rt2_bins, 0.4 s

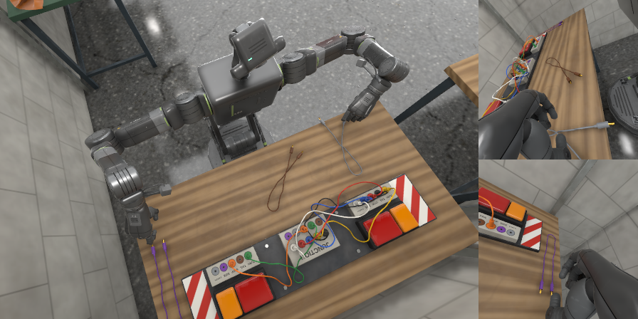R 421 -469 1043, 0 0 -100, 92 -38 0, 15, tips 17 26 107, 17 68 108, 6 43 74, -10 40 66, -22 39 59. L 296 372 954, -6 -3 -100, -47 88 0, 15, tips 17 -25 106, 17 -68 108, 7 -43 74, -10 -40 66, -21 -39 60. Base. Camera 556 -197 1781, -30 9 -95, 39 92 -4

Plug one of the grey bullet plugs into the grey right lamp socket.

0 128 128 128 128 128 128 216 128 128 128 128 128 128 128 128 128 128 128 128 128 128 128 108 114 106 109 168 86 214 128 128 128 128 128 128 128 128 128 128 128 128 128 128 128 128 128 128
